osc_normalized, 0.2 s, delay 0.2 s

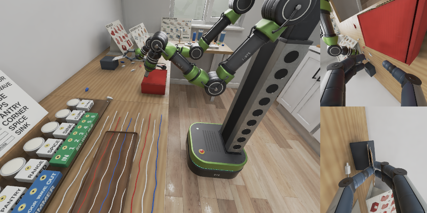R 843 -249 107, 98 -2 -20, 20 -1 98, 0, tips 0 -6 145, 12 6 147, -12 7 147. L 610 80 156, 21 -78 -59, 27 62 -73, 40, tips 0 29 145, 12 -28 147, -12 -28 146. Base. Camera 493 890 506, 4 -79 -62, -100 -8 4

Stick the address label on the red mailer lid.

[-0.035, -0.001, 0.150, -0.004, 0.055, 0.000, 1.00, 0.000, 0.000, 0.000, 0.000, 0.000, 0.000, 0.000, 0.000, 0.000, 0.000, 0.000, 0.000, 0.000, 0.000, 0.000, 0.37, 0.000, 0.000, 0.000, 0.000, 0.000, 0.000, 0.000, 0.000, 0.000, 0.000, 0.000, 0.000]
